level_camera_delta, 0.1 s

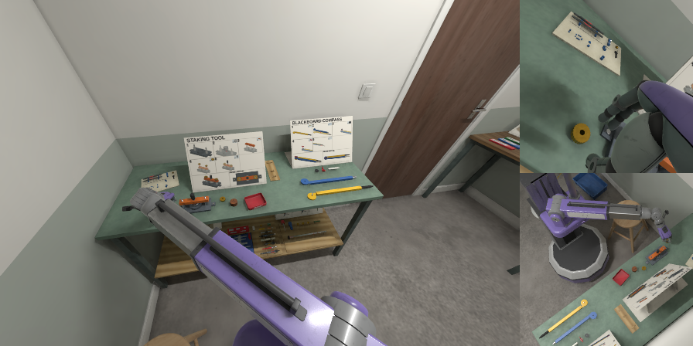R -435 680 519, 0 100 0, -18 0 98, 41, tips 15 19 122, 24 76 123, 6 76 123, -8 31 78, -18 32 70. Base. Head -10 41. Camera 1544, 0 66 76, 100 0 0

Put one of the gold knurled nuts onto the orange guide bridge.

R486508491500500500499t500500500i500500500m500500500r500500500l500500501 B500500500
